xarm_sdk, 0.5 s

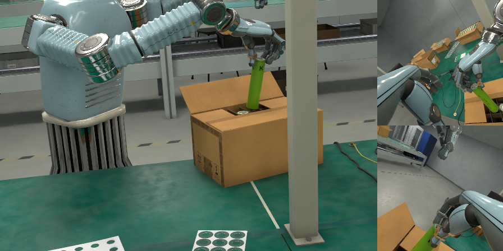R 602 112 290, -14 16 -98, 37 92 10, 26, tips 16 70 127, 25 112 128, 6 113 128, -11 106 123, -28 109 106. L 491 197 425, 0 0 -100, -100 0 0, 108, tips 16 -23 126, 25 -155 127, 6 -155 127, -11 -156 122, -28 -156 103. Camera 1467 -1260 631, -60 74 -30, 79 61 -7
right.set_servo_cartesian([601.8, 111.7, 289.5, 174.2, -10.7, 159.4])
right.set_gripper_position(206)
right.move_thumb(16.1, 69.6, 127.4)
right.move_index(25.1, 111.9, 127.8)
right.move_middle(6.5, 112.5, 127.7)
right.move_ring(-11.2, 106.2, 122.6)
right.move_little(-28.0, 108.9, 106.4)
left.set_servo_cartesian([491.0, 197.1, 425.0, 179.9, 0.0, -90.0])
left.set_gripper_position(850)
left.move_thumb(16.1, -22.9, 126.4)
left.move_index(24.9, -155.2, 127.3)
left.move_middle(6.5, -155.1, 127.3)
left.move_ring(-11.3, -155.8, 122.4)
left.move_little(-27.9, -155.7, 103.1)

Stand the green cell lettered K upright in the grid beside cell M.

right.set_servo_cartesian([604.1, 116.6, 282.2, 174.2, -10.9, 159.4])
right.set_gripper_position(88)
right.move_thumb(17.1, 80.1, 125.2)
right.move_index(24.2, 104.6, 126.8)
right.move_middle(6.4, 106.7, 126.6)
right.move_ring(-11.2, 106.0, 122.6)
right.move_little(-27.9, 108.7, 106.4)
left.set_servo_cartesian([490.7, 196.8, 425.2, 180.0, 0.0, -90.0])
